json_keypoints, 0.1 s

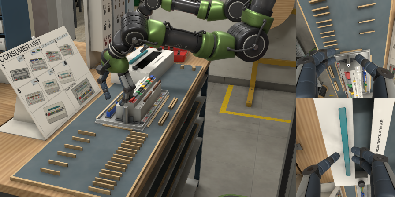R 625 -201 1007, 0 0 -100, -99 14 0, 26, tips 0 -22 146, 12 21 146, -12 21 147. L 546 389 1029, -1 -1 -100, 94 -35 0, 45, tips 0 31 146, 12 -30 147, -12 -30 146. Base. Camera 217 1399 1509, 20 -89 -41, -97 -23 1
{"right": {"points": [625.7, -200.0, 1126.8, 648.3, -203.9, 1006.8, 602.6, -197.3, 1006.8], "thumb": [0.0, -22.3, 145.6], "index": [11.5, 21.0, 146.5], "middle": [-11.5, 20.9, 146.8]}, "left": {"points": [546.4, 390.7, 1149.2, 576.0, 378.0, 1029.2, 515.5, 400.4, 1029.3], "thumb": [0.0, 31.5, 145.7], "index": [11.5, -30.2, 146.5], "middle": [-11.5, -30.0, 146.2]}, "base": [0.0, 0.0, 0.000]}

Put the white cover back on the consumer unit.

{"right": {"points": [625.8, -202.0, 1101.8, 648.6, -205.9, 981.7, 602.6, -199.3, 981.8], "thumb": [0.0, -22.6, 145.6], "index": [11.5, 21.3, 146.6], "middle": [-11.5, 21.3, 146.9]}, "left": {"points": [546.7, 390.7, 1149.3, 576.4, 377.7, 1029.3, 515.6, 400.3, 1029.3], "thumb": [0.0, 32.1, 145.2], "index": [11.5, -30.6, 146.6], "middle": [-11.5, -30.0, 146.5]}, "base": [0.0, -0.1, 0.000]}
